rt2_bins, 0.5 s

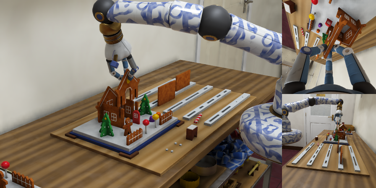R 613 7 986, -18 -37 -91, 91 -41 -2, 2, tips 0 -13 145, 6 3 144, -6 4 144. Camera 315 1274 1397, 18 -92 -34, -98 -20 1

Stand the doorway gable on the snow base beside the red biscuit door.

0 128 126 118 133 129 125 250 128 128 128 129 128 128 127 128 129
